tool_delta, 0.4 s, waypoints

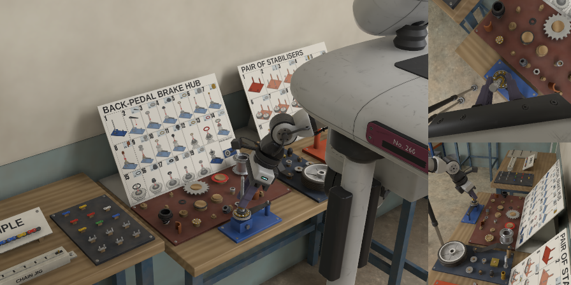R 79 857 1304, -43 90 -3, -6 0 100, 27. Camera 948, 0 47 88, 100 -1 0

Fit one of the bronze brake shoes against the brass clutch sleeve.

R540500446500499500500
